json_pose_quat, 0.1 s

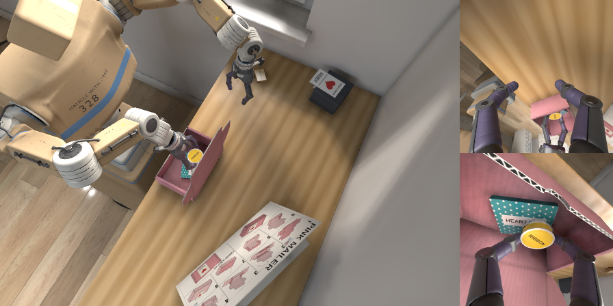R 470 -25 44, 36 19 -91, -48 88 0, 49, tips 0 -31 146, 0 34 146. L 505 231 117, -4 -21 -98, 90 -42 5, 63, tips 0 40 146, 0 -39 147. Base. Camera 759 -337 1152, -16 32 -93, 89 46 1
{"right": {"position": [0.470, -0.025, 0.044], "rotation": [0.203, -0.242, 0.948, 0.050], "gripper": 0.049, "thumb": [0.000, -0.031, 0.146], "index": [0.000, 0.034, 0.146]}, "left": {"position": [0.505, 0.231, 0.117], "rotation": [0.079, 0.841, 0.530, -0.076], "gripper": 0.063, "thumb": [0.000, 0.040, 0.146], "index": [0.000, -0.039, 0.147]}, "base": [0.000, 0.000, 0.000]}

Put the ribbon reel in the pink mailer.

{"right": {"position": [0.464, -0.025, 0.093], "rotation": [0.203, -0.242, 0.948, 0.049], "gripper": 0.057, "thumb": [0.000, -0.036, 0.146], "index": [0.000, 0.039, 0.146]}, "left": {"position": [0.505, 0.281, 0.117], "rotation": [0.035, 0.882, 0.470, 0.010], "gripper": 0.069, "thumb": [0.000, 0.043, 0.146], "index": [0.000, -0.042, 0.147]}}
